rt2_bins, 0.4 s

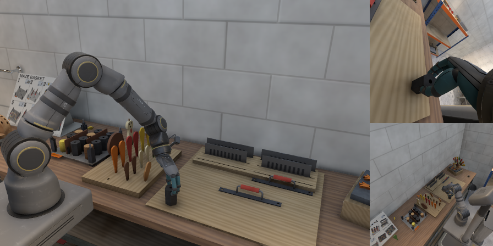R 351 -282 72, 1 0 -100, -64 -77 -1, 34, tips 13 15 104, 18 61 105, 3 62 105. Base. Camera -413 -676 657, 84 38 -38, 42 -91 1

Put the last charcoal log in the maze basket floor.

0 128 128 196 128 129 156 195 128 128 128 128 127 128 128 127 128 128 128 128
